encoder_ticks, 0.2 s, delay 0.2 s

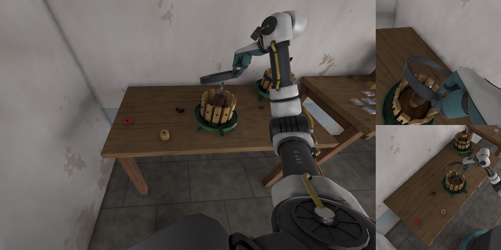R joints 56 51 88 58 -104 3, 525 -491 343, 0 13 -99, 100 4 1, 0, tips 15 42 124, 17 53 125, 6 45 63, -10 43 55, -22 42 51. Torso joints 311. Base. Head -26 43. Camera 96 -42 632, 61 -32 -72, -44 -90 2
2690,2625,3049,2705,863,2081,0,15,42,124,17,53,125,6,45,63,-10,43,55,-22,42,51,311,0,0,2048,1753,2538

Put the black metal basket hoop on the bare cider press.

2601,2672,3089,2764,929,2097,0,20,65,113,22,25,110,6,45,63,-10,43,56,-21,42,51,311,0,0,2048,1754,2538
